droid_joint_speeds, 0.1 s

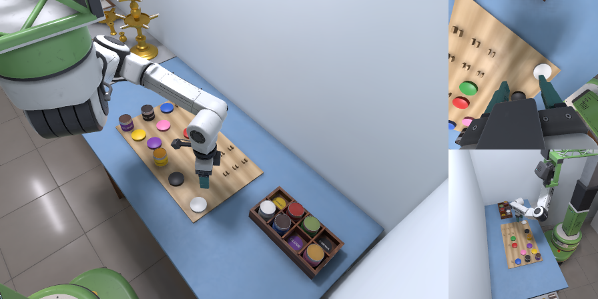R joints -64 70 120 121 -56 -76 -23, 604 -11 108, 0 0 -100, -69 -72 0, 64. Torso joints 554. Base. Camera 279 -462 935, 42 47 -78, 77 -64 3

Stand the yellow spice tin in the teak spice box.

[-0.60, 0.32, 0.27, 0.04, -0.06, 0.38, 0.51, 0.32, 0.000, 0.000, 0.000, 0.00]
